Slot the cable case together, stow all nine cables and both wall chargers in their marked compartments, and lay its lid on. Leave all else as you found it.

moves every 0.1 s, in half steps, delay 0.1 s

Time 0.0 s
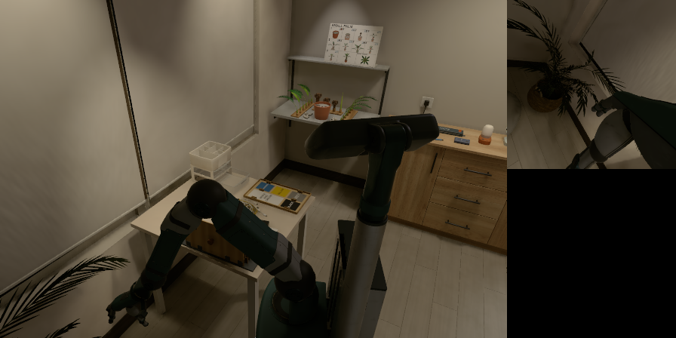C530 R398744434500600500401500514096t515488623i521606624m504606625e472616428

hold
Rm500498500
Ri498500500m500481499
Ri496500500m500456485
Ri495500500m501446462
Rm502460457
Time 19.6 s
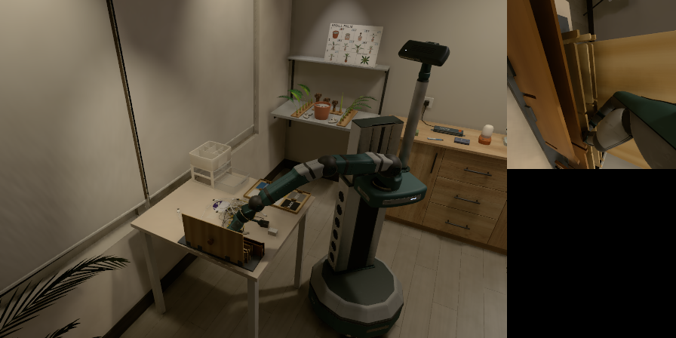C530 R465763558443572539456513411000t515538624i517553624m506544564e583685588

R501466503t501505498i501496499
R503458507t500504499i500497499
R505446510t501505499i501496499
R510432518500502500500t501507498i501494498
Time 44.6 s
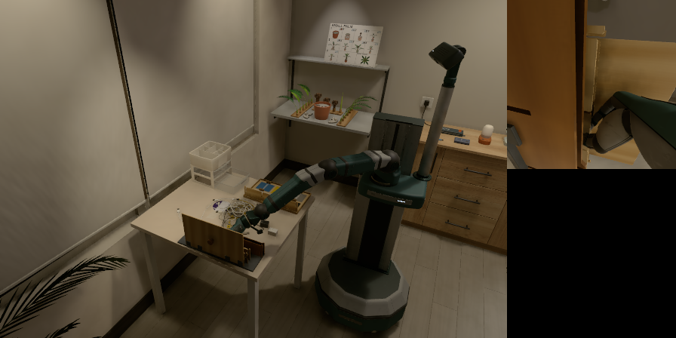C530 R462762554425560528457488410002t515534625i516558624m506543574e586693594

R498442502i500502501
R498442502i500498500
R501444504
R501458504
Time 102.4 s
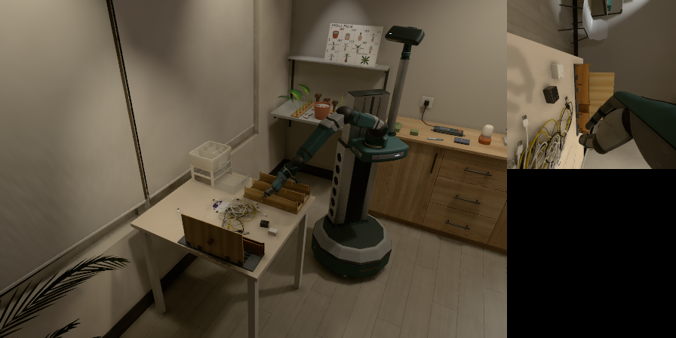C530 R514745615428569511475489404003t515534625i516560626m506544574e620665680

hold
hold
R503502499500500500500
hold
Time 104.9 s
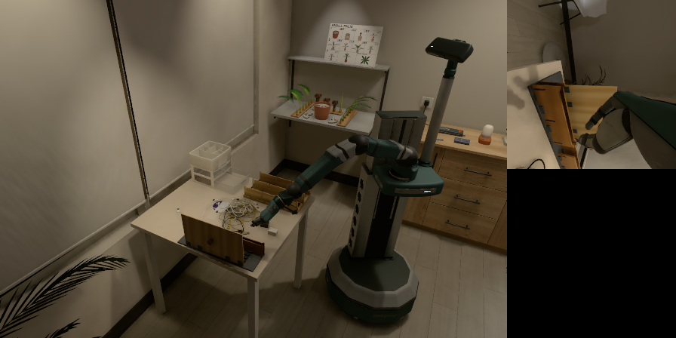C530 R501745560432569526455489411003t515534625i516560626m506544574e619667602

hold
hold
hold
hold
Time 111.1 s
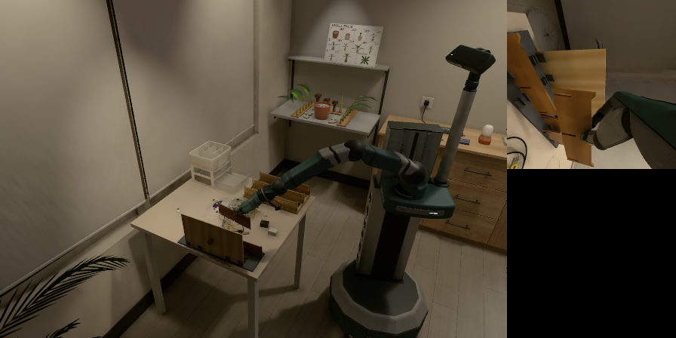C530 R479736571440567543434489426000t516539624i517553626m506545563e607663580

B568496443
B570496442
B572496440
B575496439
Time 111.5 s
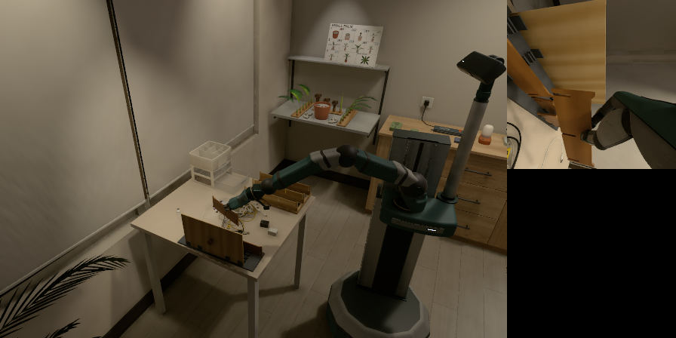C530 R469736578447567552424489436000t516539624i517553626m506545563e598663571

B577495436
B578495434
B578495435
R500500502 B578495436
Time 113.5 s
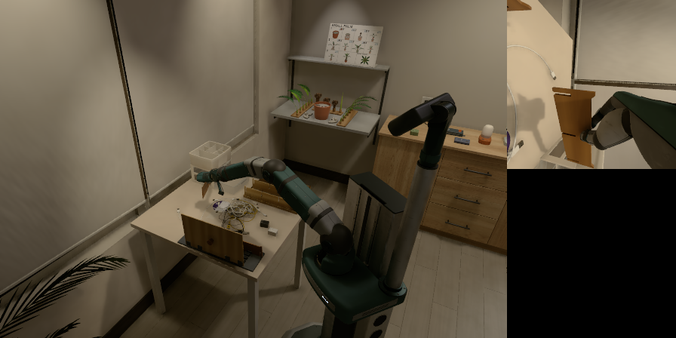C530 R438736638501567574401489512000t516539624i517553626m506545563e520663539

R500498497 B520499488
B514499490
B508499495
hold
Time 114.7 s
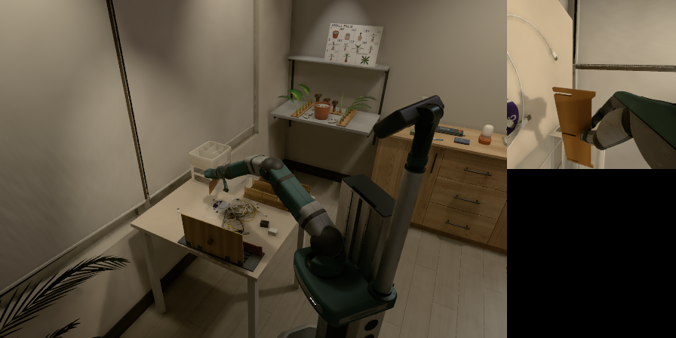C530 R453738651510567574403489523000t516539624i517553626m506545563e521663543

R596508563500516497500
R595508560500514497500
R595506560501514498500
R594508559501514498500
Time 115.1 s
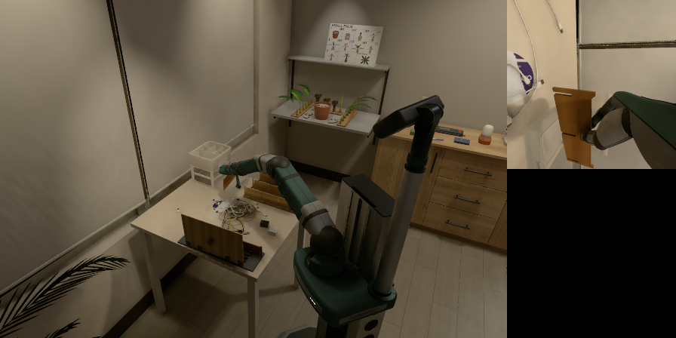C530 R470740661518567572406491532000t516539624i517553626m506545563e526664547

R593508560501514498500
R591508559501514498500
R588508556501514498500
R575518547500512500500
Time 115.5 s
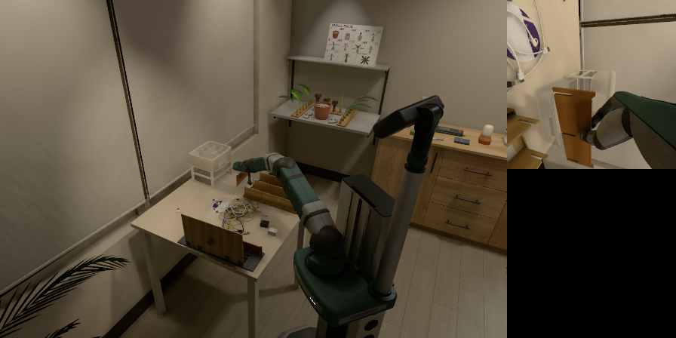C530 R491742675527566570410491542000t516539624i517553626m506545563e535670554

R557522535500508500500
R531518519
R512506507
hold
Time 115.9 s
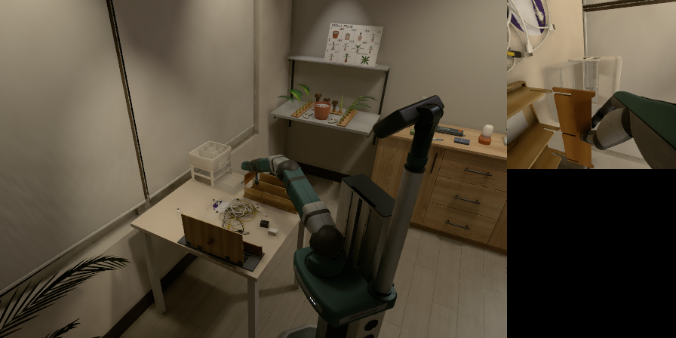C530 R499745680530566569412492546000t516539624i517553626m506545563e537674556

R501498498500500500500
hold
R498506499500500497500
R498512496500498497500
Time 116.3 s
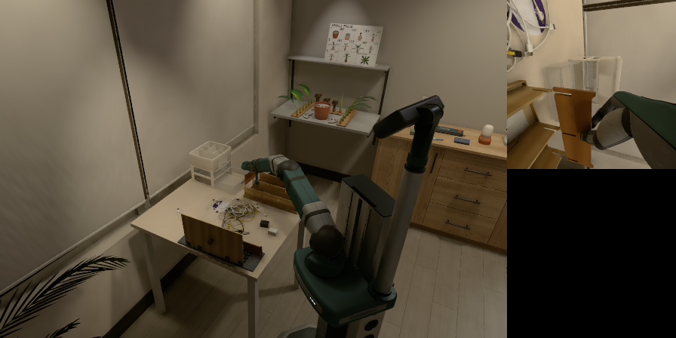C530 R499745679530566569411492546000t516539624i517553626m506545563e537674556

R498514496
R500512497
R498510499
R500510500
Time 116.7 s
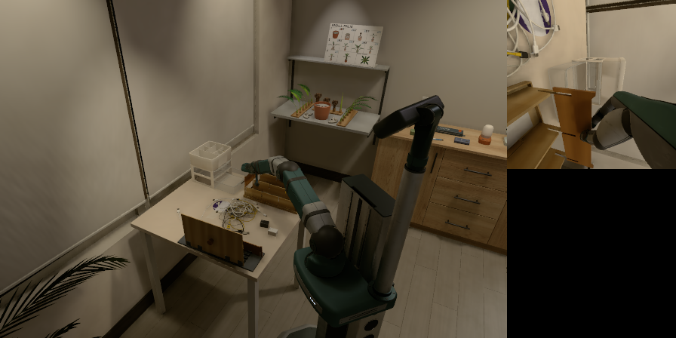C530 R499748679530566569411493545000t516539624i517553626m506545563e537675556

R500508500
R500506500
R498506499
R498508499
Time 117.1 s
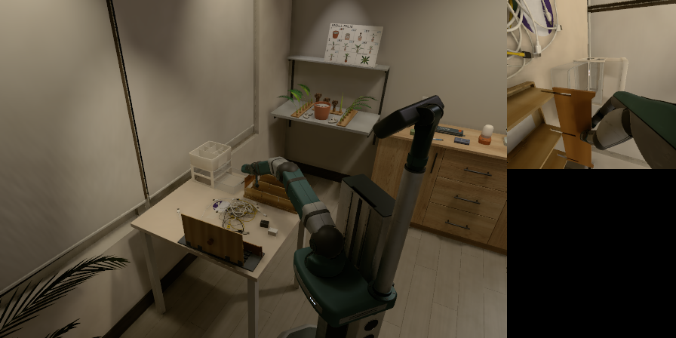C530 R499749679530566569411493545000t516539624i517553626m506545563e537676557

R500506500
hold
hold
hold
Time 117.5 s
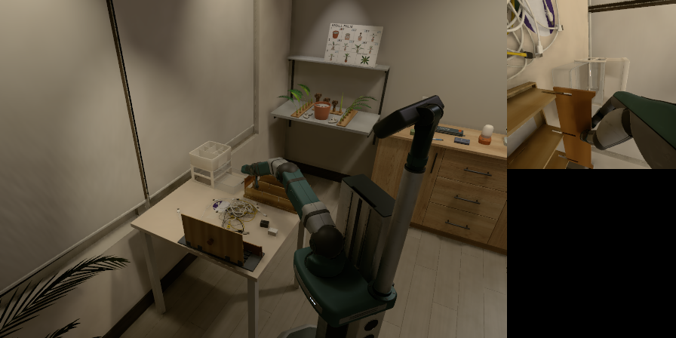C530 R499750679530566569411493545000t516539624i517553626m506545563e537677557

hold
R500508500
R500516500
R500520500
R502518501
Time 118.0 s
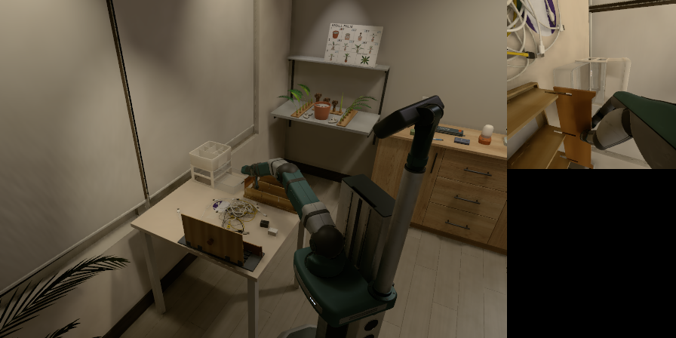C530 R499752679530566569411493545000t516539624i517553626m506545563e537678557

R503516502
R502512504
R500510503
R502508501
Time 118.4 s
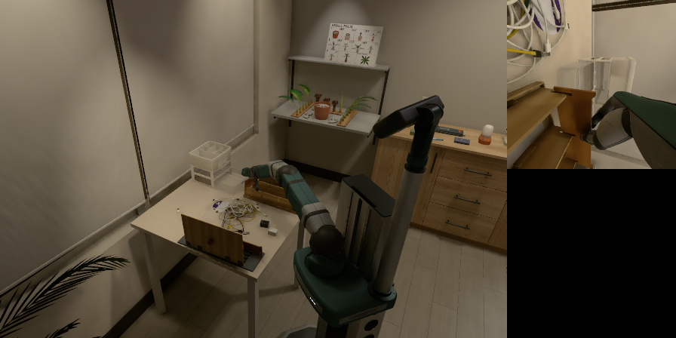C530 R499755680530566569411493545000t516539624i517553626m506545563e537681558

R500506500
R500506497
R498506499
R500506500
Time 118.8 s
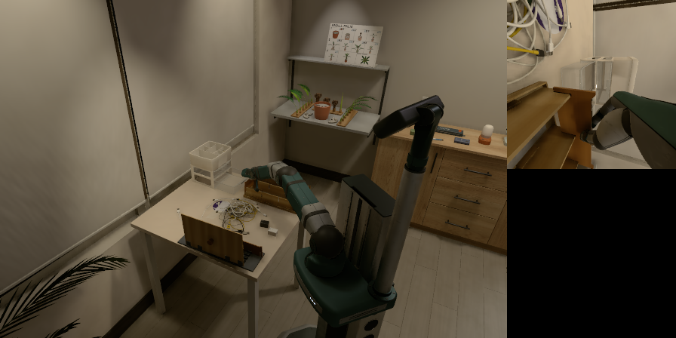C530 R499757680530566569411493545000t516539624i517553626m506545563e537682558

R500508500
R500508497
R498508499
R500506500
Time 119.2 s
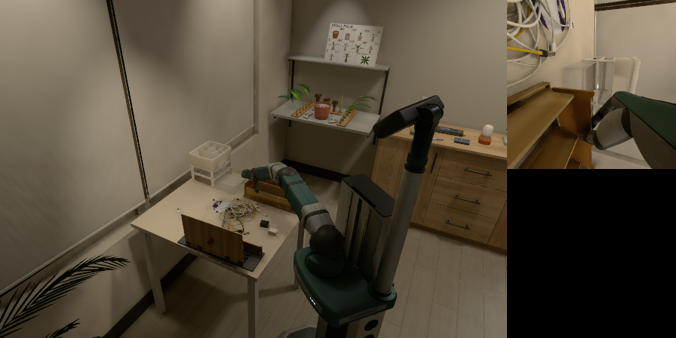C530 R499758680530566569411493545000t516539624i517553626m506545563e537683558

hold
Rt502513495i501489496
hold
hold
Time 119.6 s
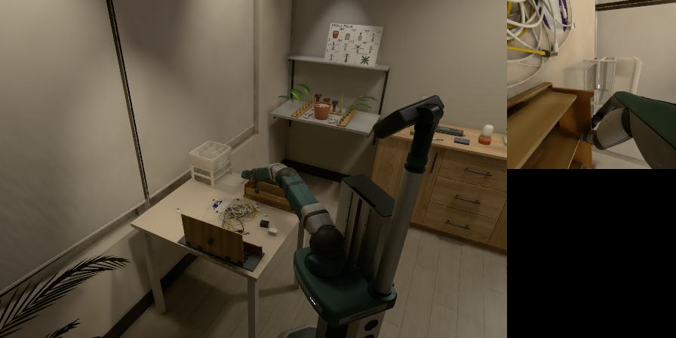C530 R499759680530566569411493545000t516540624i516553626m506545563e537684558

R500506500
R500512500
R502516501
R500514503
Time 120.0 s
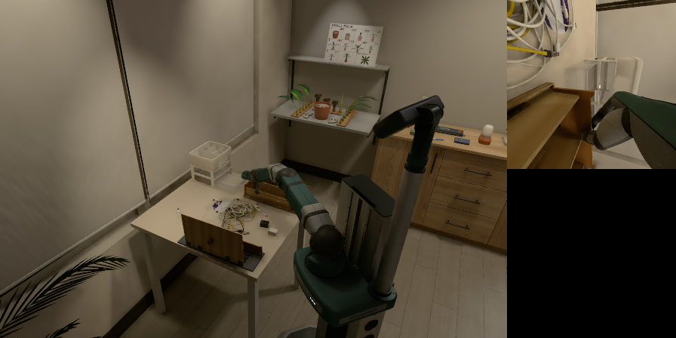C530 R499761680530566569411493545000t516540624i516553626m506545563e537685559

R502514501
R500514500
R500510500500500500500
R500508500
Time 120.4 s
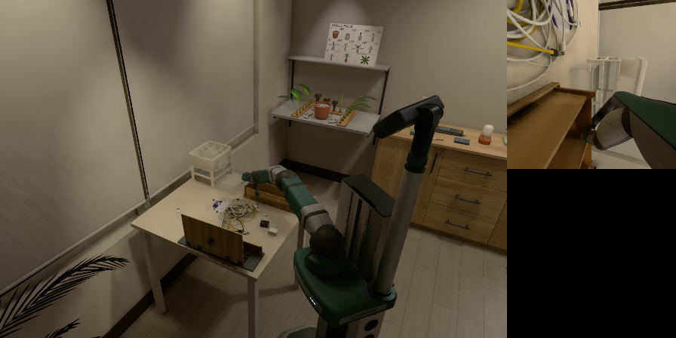C530 R499763680530566569411493546000t516540624i516553626m506545563e537687559

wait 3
Rt502509497i502491497
Rt501503499i501497499
Rt500499500i500501500
Rt500497500i499503500
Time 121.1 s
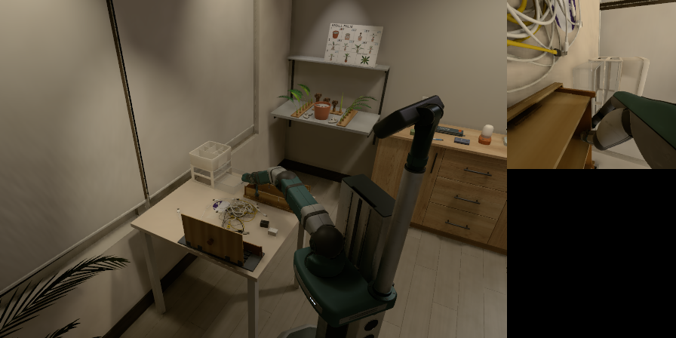C530 R499764680530566569411493546000t516539624i517554626m506545563e536688559

Rt500495500i499505500
hold
Rt500498500i500504500m500500502
Ri500502500m500499505
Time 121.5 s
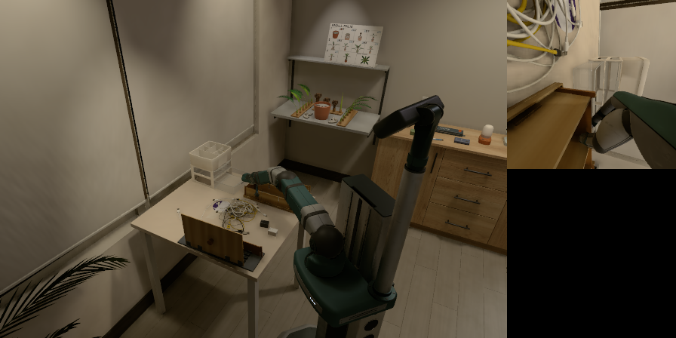C530 R499764680530566569411493546002t516535624i516558626m506545563e536688559

R500498500t499500500m500499503
R500494500m500499506
R498486499m500500505
R498474499m500500505
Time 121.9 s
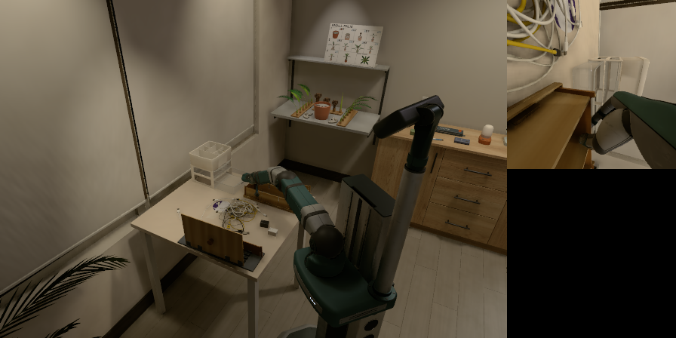C530 R499764680530566569411493546003t515534624i516560626m506543568e537688559

R500460500
R502436501m500500502
R500416497
R489404481500498500500m500500501
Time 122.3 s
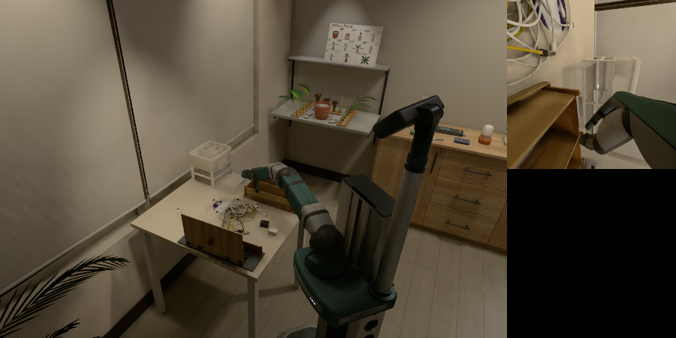C530 R499756680530566569411493546003t515534624i516560626m506543573e537682558

R478406460498494499500
R462428432500490497500
R449452409500488497500
R442468396500486497500
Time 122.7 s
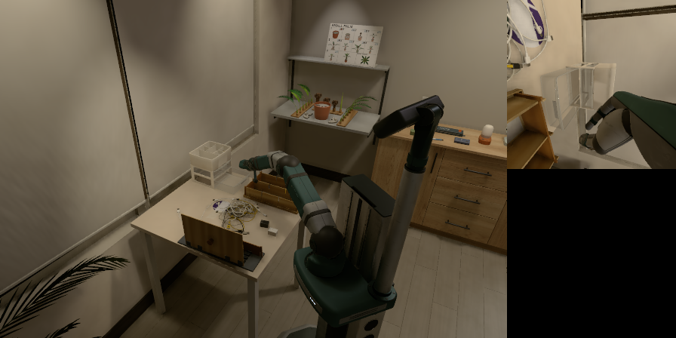C530 R495738672528566570410494542003t515534624i516560626m506543574e536664552

R442470396500484497500
R440472395501484498500
R439474393501484498500
R439474393500482497500
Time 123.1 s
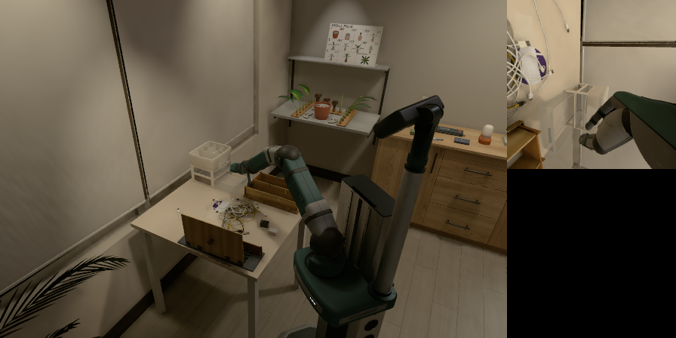C530 R481731648520564574405495530003t515534624i516560626m506543574e533645537

R439472393500482497500
R439472393500482497500
R439474393500482497500
R441476390500480497500
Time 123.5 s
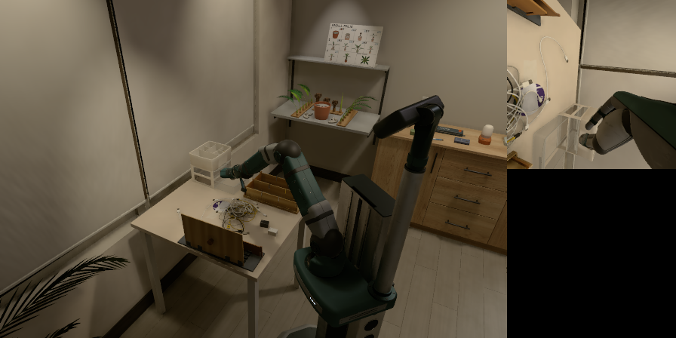C530 R470726629512563576402496519003t515534624i516560626m506543574e532637528

R445480388501480498500
R452484383501480498500
R459488381501480498500
R467492377500480497500
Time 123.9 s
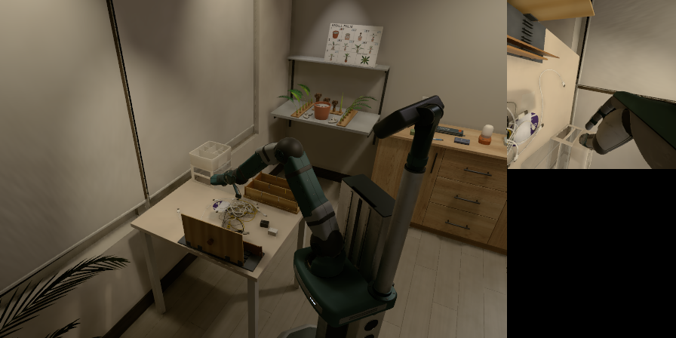C530 R459721604501562578400497504003t515534624i516560626m506543574e533628513

R474498375500480497500
R476500375501478498500
R477502375501478498500
R476502375501476498500
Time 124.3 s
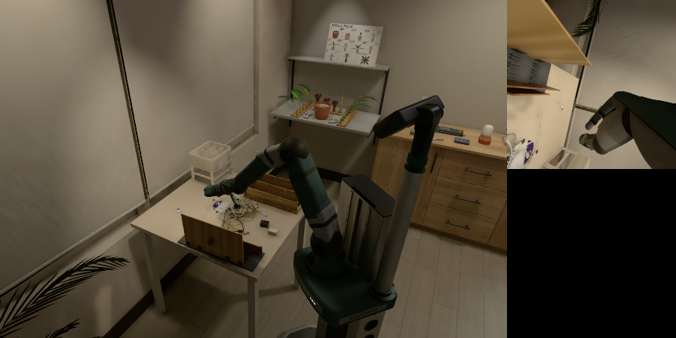C530 R454720579490561578401499489003t515534624i516560626m506543574e536622503

R476502375501476498500
R476500375501474498500
R479502381501476498500
R485502422500484500500
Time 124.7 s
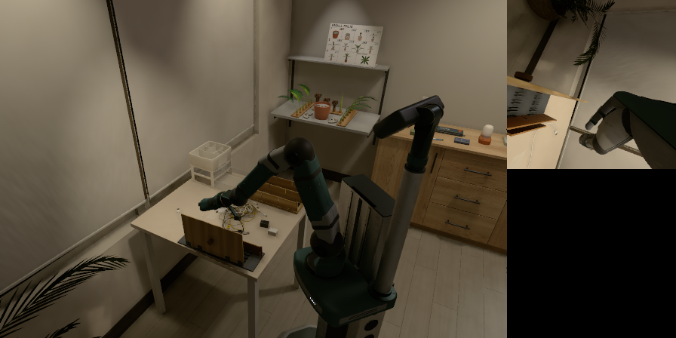C530 R450720557479561577403500474003t515534624i516560626m506543574e538620496

R492502465
hold
hold
hold
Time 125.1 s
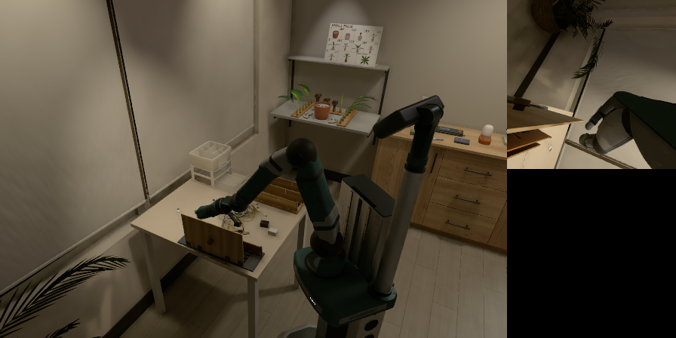C530 R448720547474561575406500467003t515534624i516560626m506543574e539619493

hold
R492500453501490498500
R484500404501478498500
R482500377501472498500
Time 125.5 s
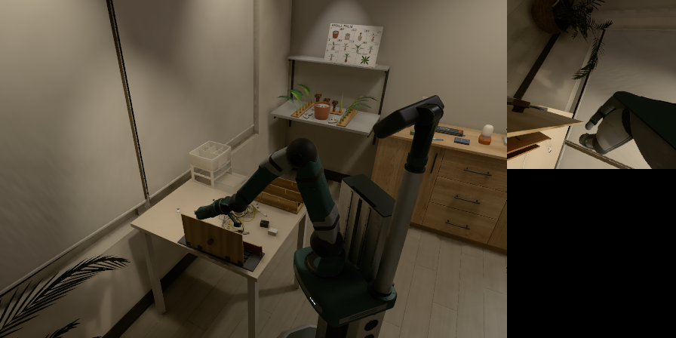C530 R447720541471561574407501463003t515534624i516560626m506543574e540618490

R481500376503472500500
R479500374503470500500
R479500371501470498500
R479500371501470498500
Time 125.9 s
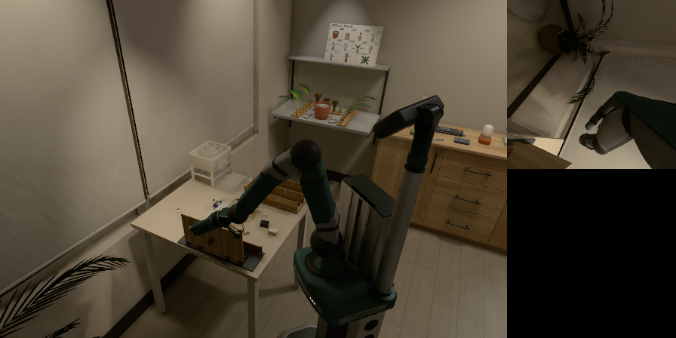C530 R443720516457559568417502445003t515534624i516560626m506543574e542617484

R481500373503470500500
R481500373502470501500
R479500371502470501500
R479500371503470500500
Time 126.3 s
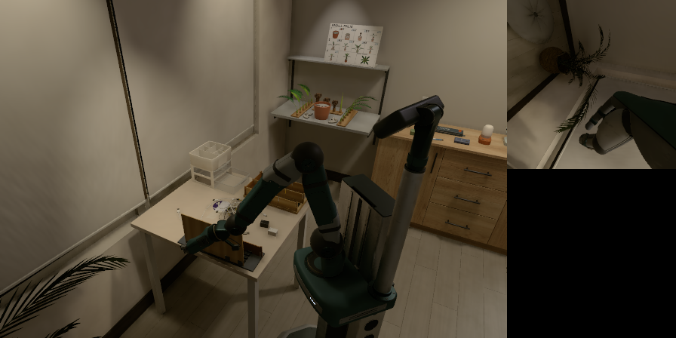C530 R438720491444558558430503429003t515534624i516560626m506543574e541617480

R479500371501470498500
R480500370500470500500
R482500371502472501500
R485502371502472501500
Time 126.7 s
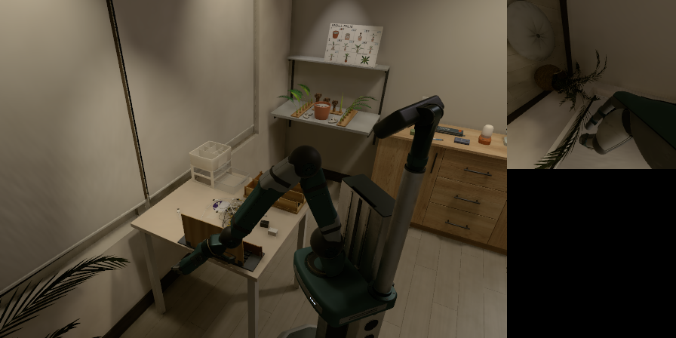C530 R434720466433558547446505416003t515534624i516560626m506543574e538618475

R490504370502472501500
R498506374502472501500
R504508376502474501500
R510510378500474500500
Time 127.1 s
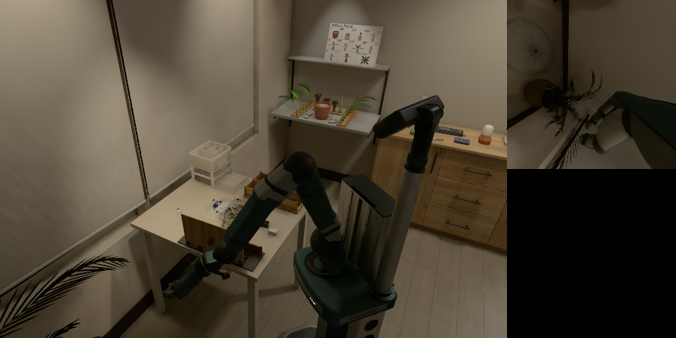C530 R432721444426557536460506409003t515534624i516560626m506543574e535620470

R514510379500476500500
R517512381502476501500
R519512382502476501500
R520512381502476501500
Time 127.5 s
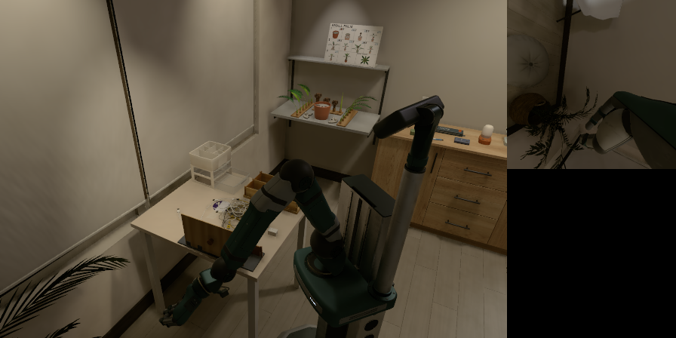C530 R434723421421556524476507403003t515534624i516560626m506543574e532622463

R520512381502478501500
R519512382502478501500
R520512384502478501500
R520512384500480500500
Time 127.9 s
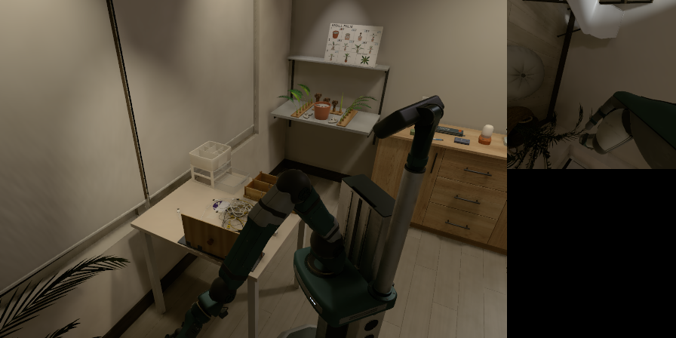C530 R437725397417555512491508401003t515534624i516560626m506543574e529626454

R520512384499480502500
R520512384500482503500
R520514384502482501500
R520512384502482501500
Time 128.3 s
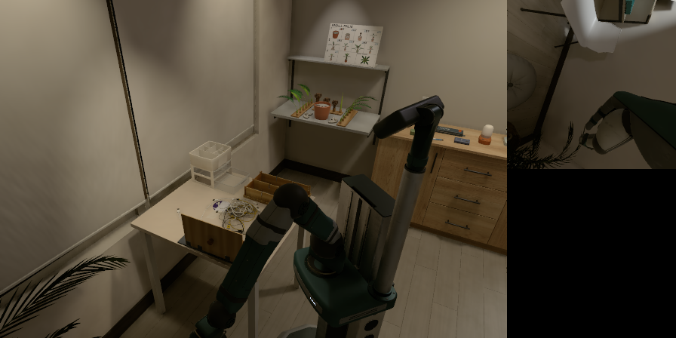C530 R440728374416554501505509401003t515534624i516560626m506543574e527631444

R519512392500484503500
R513506429499490502500
R508502471
hold
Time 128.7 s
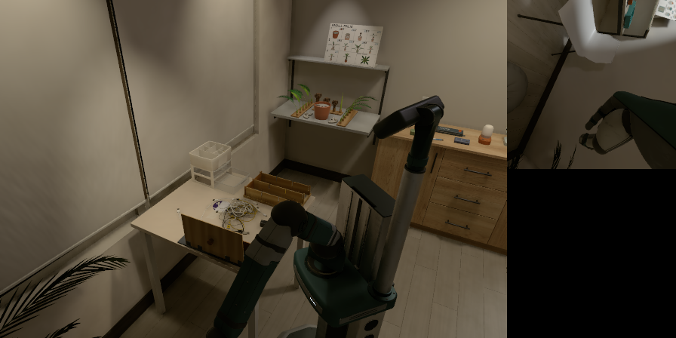C530 R443730353416554493515510402003t515534624i516560626m506543574e525638435

hold
hold
hold
R502500501
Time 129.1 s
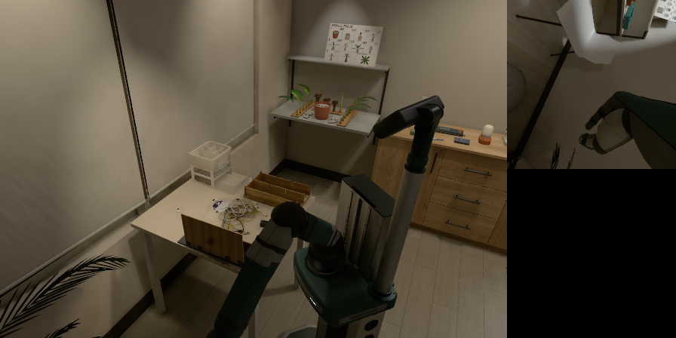C530 R443730353416554492515510402003t515534624i516560626m506543574e525638435

hold
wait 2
B499500501
B495500505
B489500510
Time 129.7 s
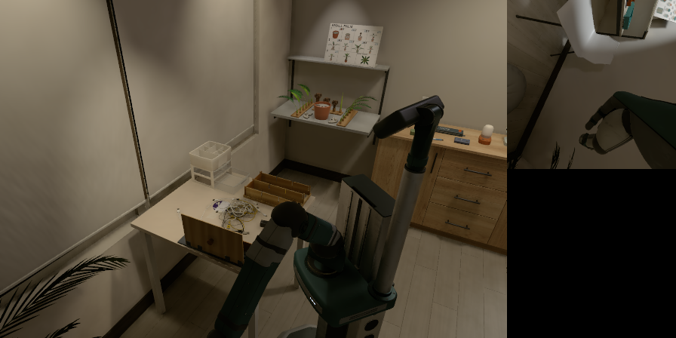C530 R444730353416554492516510402003t515534624i516560626m506543574e525638435

B482500516
B476500521
B470499526
R503498500 B465499531
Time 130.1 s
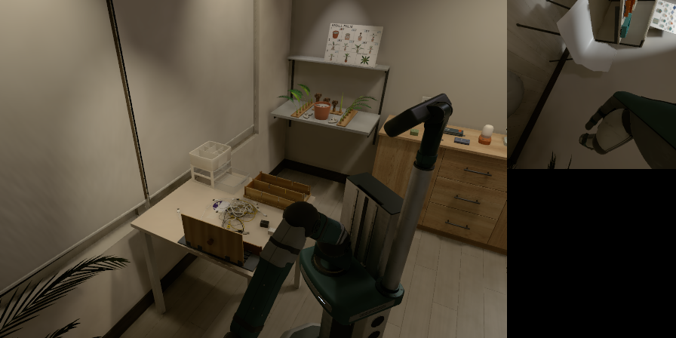C530 R461731348417554487521510403003t515534624i516560626m506543574e538638435

B459499536
B453498540
B448498545
R503498500 B444498548
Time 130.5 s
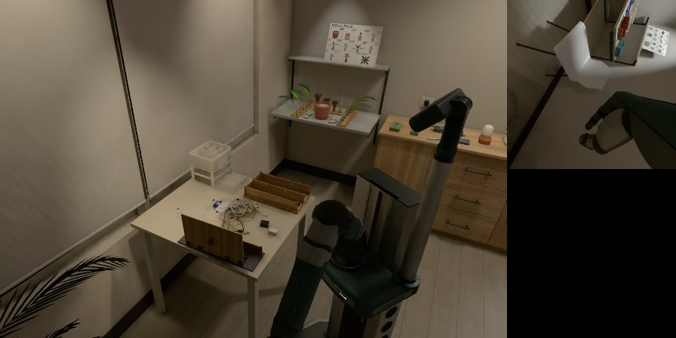C530 R490730343418554479531510405003t515534624i516560626m506543574e554638437

B440497551
B436497557
B433496558
R501500502500500500500 B430496561
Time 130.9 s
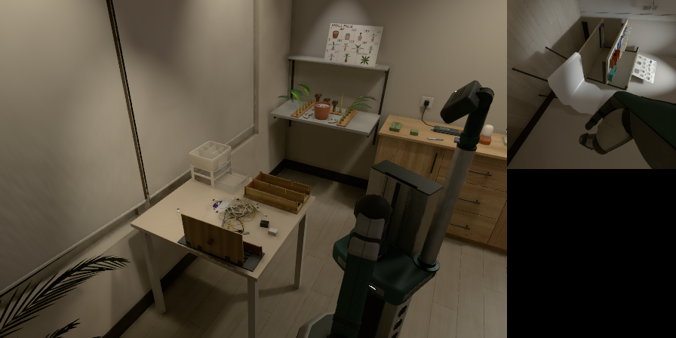C530 R542730342423554465547510412003t515534624i516560626m506543574e592638446

B428496563
B425495564
B423495566
R503498501 B423495566
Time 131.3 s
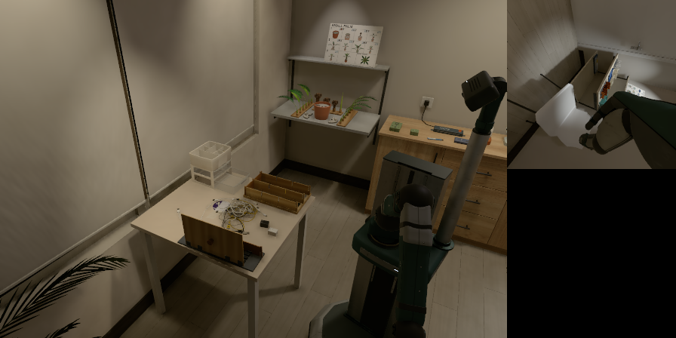C530 R590731348430554453561510421003t515534624i516560626m506543574e618638457

B423495566
B422495567
B422495566
B423495566
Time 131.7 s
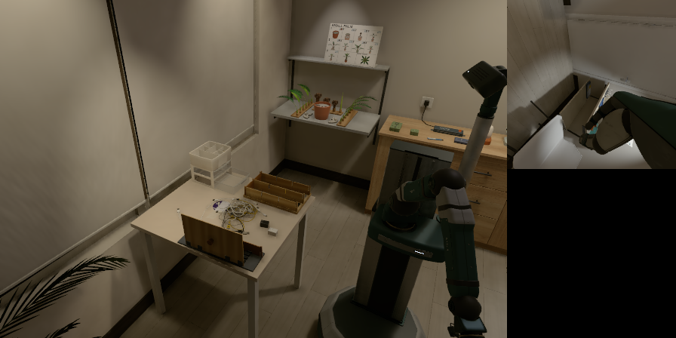C530 R645731367440554440575510434003t515534624i516560626m506543574e652638479

B425495565
B427495562
B430496560
B433496557
